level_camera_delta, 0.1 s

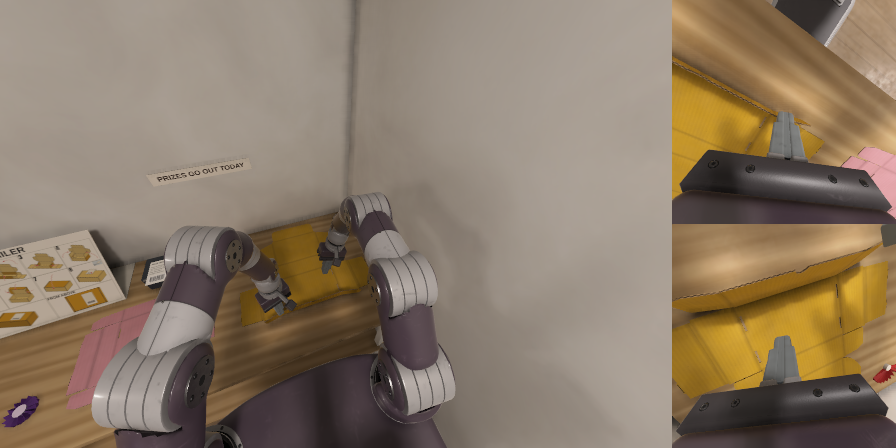R -43 743 490, -28 95 -17, -92 -31 -23, 0. L -194 751 332, 2 100 -6, -76 -2 -65, 0. Base. Camera 859, 0 71 71, 100 0 0

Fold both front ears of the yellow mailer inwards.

R526495498491542485501 L492499498498453502501 B500500500
